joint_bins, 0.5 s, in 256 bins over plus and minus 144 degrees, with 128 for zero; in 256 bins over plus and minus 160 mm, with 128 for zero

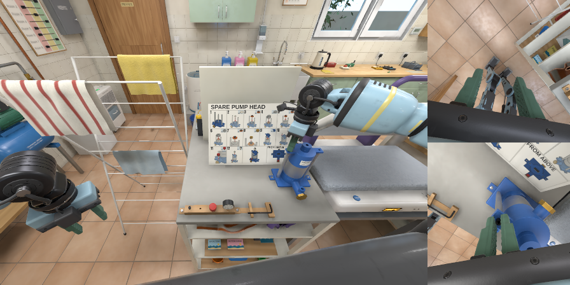R joints 106 59 -95 95 -86 91 -7, 471 -365 195, 0 0 -100, 68 -73 0, 9. L joints 82 70 -76 133 -96 92 -90, 319 297 141, 1 -1 -100, 48 -88 1, 48. Torso joints 512. Base. Head -8 40. Camera 103 -13 567, 76 -11 -64, -15 -99 0

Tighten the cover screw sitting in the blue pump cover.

129 128 127 128 128 128 185 0 128 128 128 128 128 128 128 112 128 128 128 128 128 128
